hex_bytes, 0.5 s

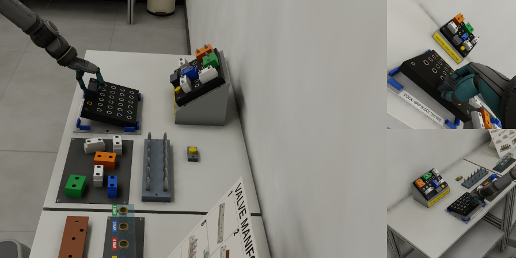R -243 801 1399, 10 99 0, 99 -10 1, 20, tips 13 22 104, 19 54 106, 4 54 106. Base. Camera 880, 4 55 84, 100 -8 0

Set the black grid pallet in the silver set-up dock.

807786932800800800F1A800800800800800800800800800800800800
